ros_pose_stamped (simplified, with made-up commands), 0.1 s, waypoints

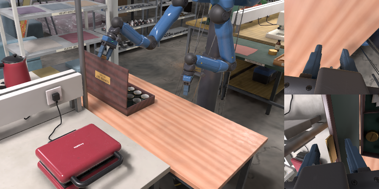R 697 -57 327, 48 18 -86, -81 -30 -51, 53. L 241 218 133, 0 0 -100, -71 -71 0, 39. Base. Camera 1146 1463 927, -38 -79 -48, -91 41 3
right_pose: {position: {x: 0.6966, y: -0.0571, z: 0.3274}, orientation: {x: -0.793, y: 0.550, z: -0.151, w: 0.216}}
right_gripper: {position: 0.0528}
left_pose: {position: {x: 0.2406, y: 0.2176, z: 0.1327}, orientation: {x: -0.923, y: 0.384, z: 0.001, w: 0.002}}
left_gripper: {position: 0.0394}
base: {forward: 0.0000, left: 0.0000, turn_left: 0.000}

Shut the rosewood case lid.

right_pose: {position: {x: 0.6844, y: -0.0615, z: 0.3249}, orientation: {x: -0.793, y: 0.550, z: -0.151, w: 0.216}}
right_gripper: {position: 0.0428}
left_pose: {position: {x: 0.2408, y: 0.2174, z: 0.1325}, orientation: {x: -0.922, y: 0.388, z: 0.001, w: 0.002}}
base: {forward: -0.0001, left: -0.0004, turn_left: 0.000}
